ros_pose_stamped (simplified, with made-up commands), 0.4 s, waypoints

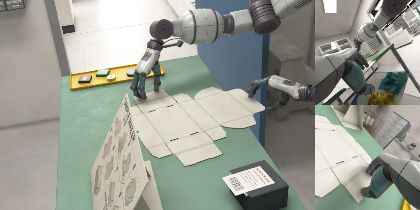R 809 -411 884, 2 1 -100, 86 51 2, 56, tips 21 20 153, 30 96 154, 6 97 154. L 421 -194 860, 42 -48 -77, -51 58 -64, 68, tips 22 -14 153, 30 -102 155, 6 -103 154. Base. Camera 1103 1048 1675, -19 -85 -50, -96 27 -9
right_pose: {position: {x: 0.8088, y: -0.4112, z: 0.8838}, orientation: {x: 0.497, y: 0.867, z: 0.008, w: 0.005}}
right_gripper: {position: 0.0557}
right_thumb: {thumb_x: 0.0214, thumb_y: 0.0201, thumb_z: 0.1533}
right_index: {index_x: 0.0298, index_y: 0.0958, index_z: 0.1544}
right_middle: {middle_x: 0.0059, middle_y: 0.0965, middle_z: 0.1544}
left_pose: {position: {x: 0.4210, y: -0.1942, z: 0.8597}, orientation: {x: -0.334, y: 0.880, z: -0.316, w: 0.118}}
left_gripper: {position: 0.0681}
left_thumb: {thumb_x: 0.0215, thumb_y: -0.0140, thumb_z: 0.1531}
left_index: {index_x: 0.0297, index_y: -0.1024, index_z: 0.1547}
left_middle: {middle_x: 0.0060, middle_y: -0.1025, middle_z: 0.1544}
base: {forward: 0.0000, left: 0.0000, turn_left: 0.000}

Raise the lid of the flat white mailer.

right_pose: {position: {x: 0.8088, y: -0.4120, z: 0.8706}, orientation: {x: 0.497, y: 0.868, z: 0.014, w: 0.008}}
right_gripper: {position: 0.0561}
right_thumb: {thumb_x: 0.0214, thumb_y: 0.0200, thumb_z: 0.1536}
right_index: {index_x: 0.0298, index_y: 0.0957, index_z: 0.1542}
right_middle: {middle_x: 0.0059, middle_y: 0.0966, middle_z: 0.1545}
left_pose: {position: {x: 0.4227, y: -0.1951, z: 0.8604}, orientation: {x: -0.334, y: 0.880, z: -0.316, w: 0.118}}
left_gripper: {position: 0.0680}
left_thumb: {thumb_x: 0.0217, thumb_y: -0.0131, thumb_z: 0.1532}
left_index: {index_x: 0.0298, index_y: -0.1017, index_z: 0.1549}
left_middle: {middle_x: 0.0060, middle_y: -0.1020, middle_z: 0.1545}
base: {forward: -0.0003, left: -0.0004, turn_left: 0.000}
